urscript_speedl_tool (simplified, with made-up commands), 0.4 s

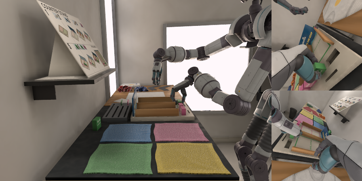R 168 256 1723, 0 100 0, -40 0 -92, 25, tips 21 35 153, 30 81 155, 6 81 155. L 295 374 1510, -10 83 -54, 100 7 -7, 22, tips 21 -35 153, 29 -76 154, 6 -77 154. Base. Camera 434, -1 18 98, 100 4 0

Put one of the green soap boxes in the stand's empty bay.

right: speedl(in_tool([0.000, 0.000, 0.000, 0.00, 0.00, 0.00]), a=5)
right: rq_move(202)
right: set_thumb([0.000, 0.000, 0.000])
right: set_index([0.000, 0.000, 0.000])
right: set_middle([0.000, 0.000, 0.000])
left: speedl(in_tool([0.008, 0.002, 0.014, 0.00, 0.00, 0.00]), a=5)
left: rq_move(240)
left: set_thumb([0.000, 0.000, 0.000])
left: set_index([0.000, 0.000, 0.000])
left: set_middle([0.000, 0.000, 0.000])
set_base([0.000, 0.000, 0.000])
